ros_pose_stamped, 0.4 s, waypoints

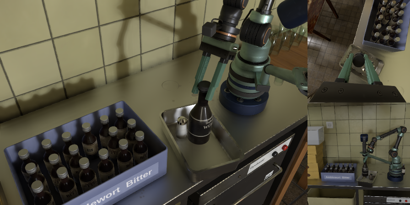R 157 310 252, 21 40 -89, 82 -57 -7, 32. Camera 170 902 705, 14 -75 -64, -98 -19 0
pose: {position: {x: 0.1575, y: 0.3103, z: 0.2524}, orientation: {x: -0.865, y: -0.445, z: -0.189, w: 0.137}}
gripper: {position: 0.0323}

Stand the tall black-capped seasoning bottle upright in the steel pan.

pose: {position: {x: 0.1577, y: 0.3107, z: 0.2334}, orientation: {x: -0.865, y: -0.445, z: -0.188, w: 0.136}}
gripper: {position: 0.0221}
